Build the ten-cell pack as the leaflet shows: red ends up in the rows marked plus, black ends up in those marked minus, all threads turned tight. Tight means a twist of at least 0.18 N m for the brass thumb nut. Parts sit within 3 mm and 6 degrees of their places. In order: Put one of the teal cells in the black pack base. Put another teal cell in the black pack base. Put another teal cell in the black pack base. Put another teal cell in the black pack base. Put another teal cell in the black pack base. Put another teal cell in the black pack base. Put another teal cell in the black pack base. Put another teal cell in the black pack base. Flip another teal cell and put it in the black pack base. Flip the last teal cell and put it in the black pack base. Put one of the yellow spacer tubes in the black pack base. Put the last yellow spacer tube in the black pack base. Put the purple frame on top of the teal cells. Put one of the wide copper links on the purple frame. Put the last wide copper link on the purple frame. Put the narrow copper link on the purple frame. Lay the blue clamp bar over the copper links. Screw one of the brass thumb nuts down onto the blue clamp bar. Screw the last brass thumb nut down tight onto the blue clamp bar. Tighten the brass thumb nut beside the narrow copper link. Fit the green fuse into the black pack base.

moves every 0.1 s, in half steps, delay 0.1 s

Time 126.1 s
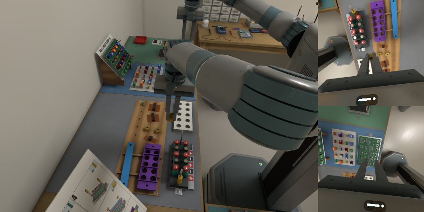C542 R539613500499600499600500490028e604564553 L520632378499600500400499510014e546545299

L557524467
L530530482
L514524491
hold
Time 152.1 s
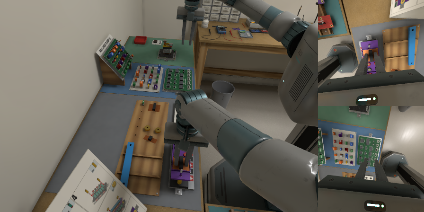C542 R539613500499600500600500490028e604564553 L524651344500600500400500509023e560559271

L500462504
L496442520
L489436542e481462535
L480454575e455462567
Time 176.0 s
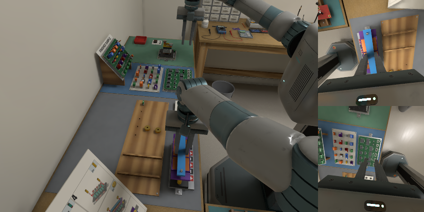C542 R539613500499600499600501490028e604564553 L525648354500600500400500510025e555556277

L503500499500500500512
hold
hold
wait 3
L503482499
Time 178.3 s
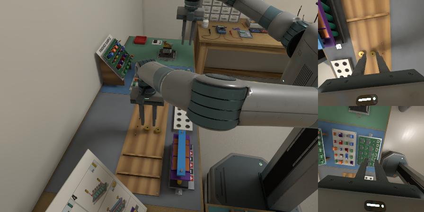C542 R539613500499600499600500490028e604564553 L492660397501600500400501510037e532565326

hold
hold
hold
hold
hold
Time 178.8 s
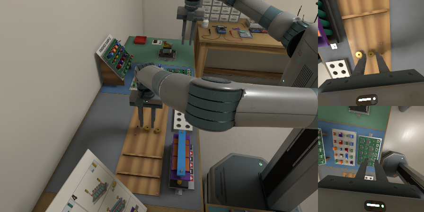C542 R539613500499600499600501490028e604564553 L492662397500600500400500510037e531567326

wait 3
L502510496
L503520495
L503528495
L502526496
L501518498
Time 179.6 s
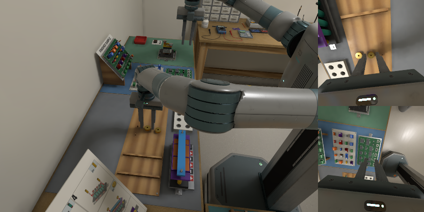C542 R539613500499600499600500490028e604564553 L492666397500600500400500510037e531569326

hold
hold
hold
hold
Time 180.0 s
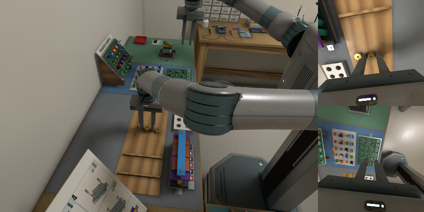C542 R539613500499600499600500490028e604564553 L492668397500600500400500510037e531570326

L502498496500500500477
hold
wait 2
L501490498
L501472498
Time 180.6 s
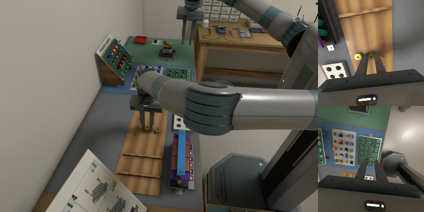C542 R539613500499600499600500490028e604564553 L492668397500600500400500510024e531570326

L506448497
L516424491e509454487
L536408476e517438468
L560404460
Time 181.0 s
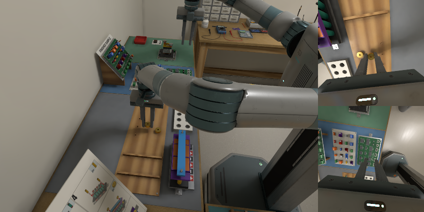C542 R539613500500600499600500490028e604564553 L493660396500600500400500510024e532566325

L582408444
L596416436
L603424431
L608428431
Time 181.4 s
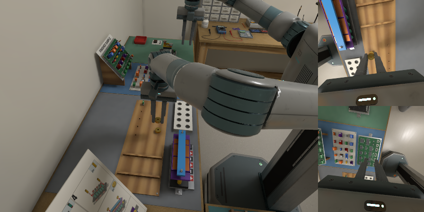C542 R539613500499600499600500490028e604564553 L505645388499600501400499510024e537554314

L606442430e546460418
L601462434e544470426
L584492445
L557518462
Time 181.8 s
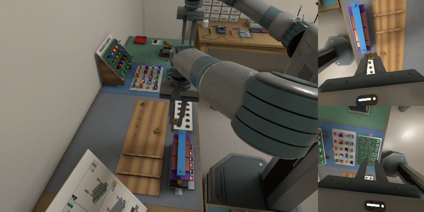C542 R539613500499600499600500490028e604564553 L522636377499600501400499510024e545547299

L531528480
L514522491
hold
hold
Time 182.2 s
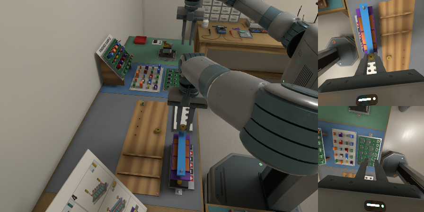C542 R539613500500600499600500490028e604564553 L527640374500600500400500510024e547548294

L503500499
hold
hold
hold
hold
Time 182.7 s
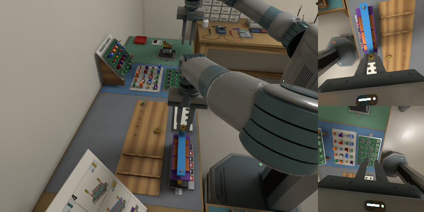C542 R539613500499600499600500490028e604564553 L527640374500600500400500510024e547549294

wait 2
L503502499
L503506499497498501500
L503512499
L501512498
L501508498500500500500
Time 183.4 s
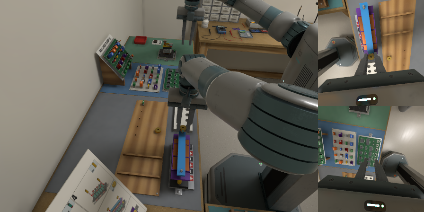C542 R539613500499600499600500490028e604564553 L527641374500600499400500509024e546549295

hold
hold
hold
L503502499
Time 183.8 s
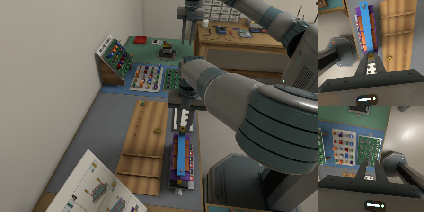C542 R539613500499600499600500490028e604564553 L527643374500600499400500509024e546549295

L503504499
L503508499
L501506498500508500500
L501504498500542500500
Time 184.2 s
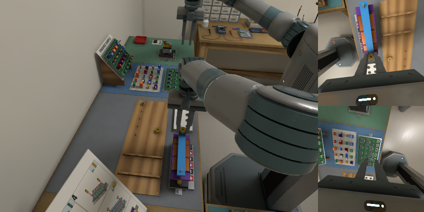C542 R539613500499600499600500490028e604564553 L527644374500600499400500509024e546550295

L500500500500584500500e496510500
L500500500500616500500
L500500500500630500500
L500500500501634498500e496520495
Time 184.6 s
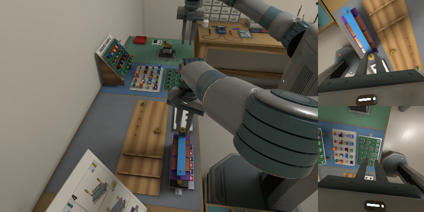C542 R539613500499600499600501490028e604564553 L527644374500600499419500559024e545552295

L500500500501636498500
L500500500501636498500
L502500501500636500500e496518495
L502500501500636500500
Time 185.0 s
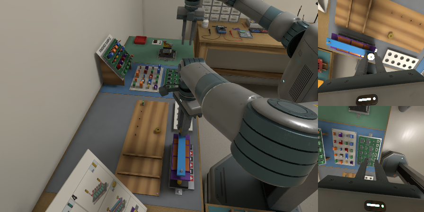C542 R539613500499600499600500490028e604564553 L527644374500600500482500598024e545555294

L502500501500636500500e496512500
L503500499500636500500
L503500499500636500500
L503500499500636500500e496516498
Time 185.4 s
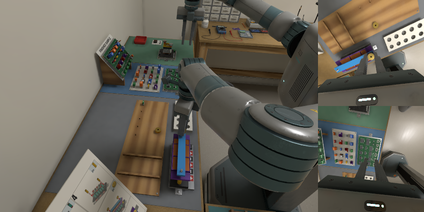C542 R539613500499600499600500490028e604564553 L527644374500600500555500584024e544558293

L503500499500630500500
L503500499500594500500
hold
L501500498500520500500
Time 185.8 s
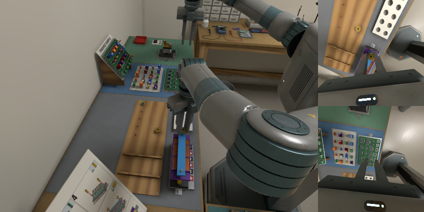C542 R539613500499600499600500490028e604564553 L527644374500600500591500542024e544559293

hold
hold
hold
L501500498500456500510e499494506
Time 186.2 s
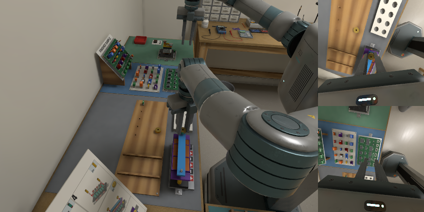C542 R539613500499600499600501490028e604564553 L527644374500600500593500537024e544560293

L501500498500414500509
L503498499500378500500
L503498499500366500500e500486509
L503498499500362500500
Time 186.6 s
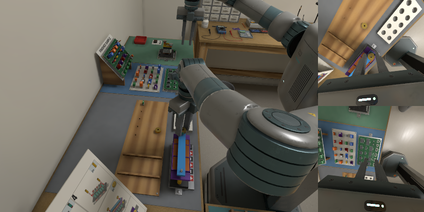C542 R539613500500600499600500490028e604564553 L527644374500600500567500574033e544559293

L503498499500360500500
L501498498500360500500e502484505
L501498498500360500500
L501498498500360500500
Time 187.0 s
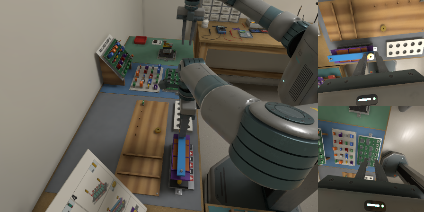C542 R539613500499600499600500490028e604564553 L527644374500600500486500599033e545555294

L503496499500358500500e501484507
L503498499500358500500
L503498499500360500500e501478510
L503498499500360500500
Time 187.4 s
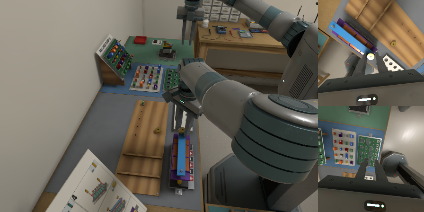C542 R539613500499600499600500490028e604564553 L527644374500600500426500567033e545553294

L501498498499360502500
L501498498499360502500e502484505
L501500498500360500500
L503498499502360501500e504478509
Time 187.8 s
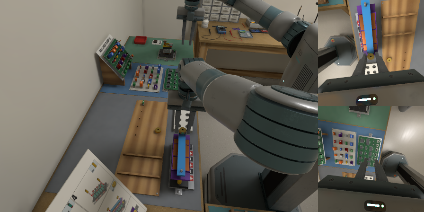C542 R539613500499600499600500490028e604564553 L527644374500600500401500485033e546549296

L503498499500360500500
L504498497500360500500
L503498499500360500500e502478513
L501498498500360500500
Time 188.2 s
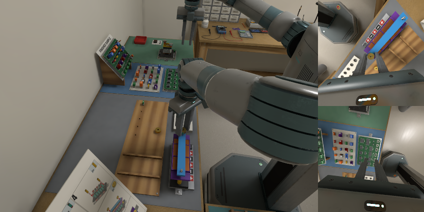C542 R539613500499600499600500490028e604564553 L527644374500600500433500426033e546547297

L501498498500360500500
L501498498500360500500e503476515
L501498498499360502500
L503498499499360502500
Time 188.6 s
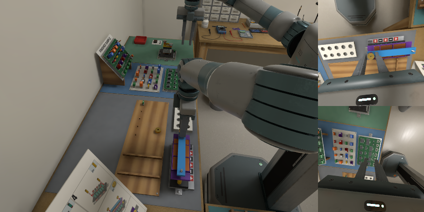C542 R539613500499600499600500490028e604564553 L527644374501600500505500400033e547543298

L503498499500360500500e506472519
L503498499500360500500
L502498496500366500500
L501496498500402500500
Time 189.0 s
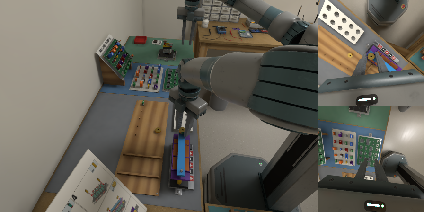C542 R539613500499600499600500490028e604564553 L527644374500600500580500440033e548537302

hold
hold
hold
hold
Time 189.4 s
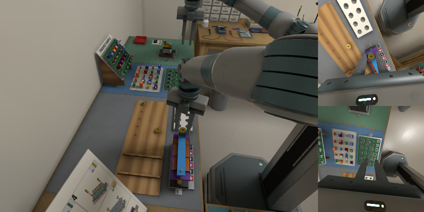C542 R539613500499600499600500490028e604564553 L527644374500600500592500460033e549535302

hold
L503500499500544500481e489536483
L503500499500586500500
L501500498500622500500
L501500498500634500500
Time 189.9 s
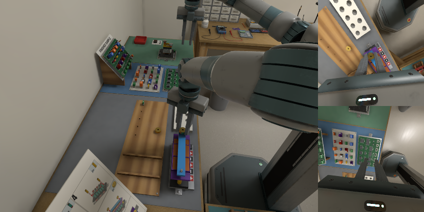C542 R539613500499600499600501490028e604564553 L527644374500600500583500445024e548539300

L501500498500638500500e491532488
L501500498500640500500
L501500498500640500500
L501500498502640501500e494526490
